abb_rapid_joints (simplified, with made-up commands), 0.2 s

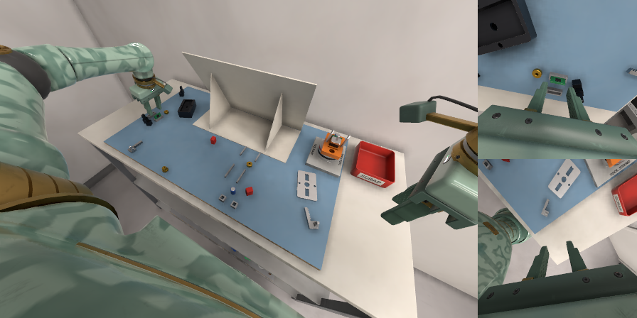R joints 126 41 -98 127 -101 104 -17, 368 -140 209, 0 0 -100, 93 -37 0, 36. L joints 115 72 -122 69 112 -89 115, 475 638 65, 0 24 -97, -100 0 0, 38. Torso joints 287. Base. Head 30 52. Camera 152 38 465, 53 31 -79, 50 -86 0
T_ROB_R: MoveAbsJ [126.4,40.8,-98.1,126.6,-100.5,103.7,-17.4], v10, fine, tool0;
T_ROB_R: g_MoveTo 35.5;
T_ROB_L: MoveAbsJ [115.1,72.2,-122.0,69.3,112.4,-89.2,114.6], v10, fine, tool0;
T_ROB_L: g_MoveTo 37.6;
Set_torso [286.5];
Set_base [0.0,0.0,0.0];
Set_head [30.1,51.9];

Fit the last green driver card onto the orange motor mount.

T_ROB_R: MoveAbsJ [126.3,40.8,-98.1,126.6,-100.5,103.7,-17.5], v10, fine, tool0;
T_ROB_L: MoveAbsJ [113.2,71.7,-122.0,68.7,111.8,-86.9,113.8], v40, fine, tool0;
